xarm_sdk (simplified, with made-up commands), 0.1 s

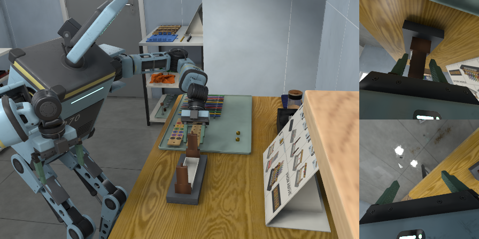R 379 -329 233, 0 0 -100, 25 97 0, 110. L 525 187 100, 24 -67 -70, 94 34 0, 56. Base. Camera 1135 -871 804, -48 76 -45, 86 51 -5
right.set_servo_cartesian([379.1, -329.5, 232.9, 179.9, 0.2, 165.4])
right.set_gripper_position(850)
left.set_servo_cartesian([525.5, 186.5, 100.2, 180.0, 45.3, 110.1])
left.set_gripper_position(431)
base.move(0.0, 0.0, 0.0)

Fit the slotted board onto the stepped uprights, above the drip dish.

right.set_servo_cartesian([378.8, -329.4, 233.0, 179.9, 0.2, 165.4])
left.set_servo_cartesian([513.1, 213.9, 107.3, 179.8, 41.3, 110.0])
left.set_gripper_position(454)
base.move(-0.3, 0.1, 0.0)
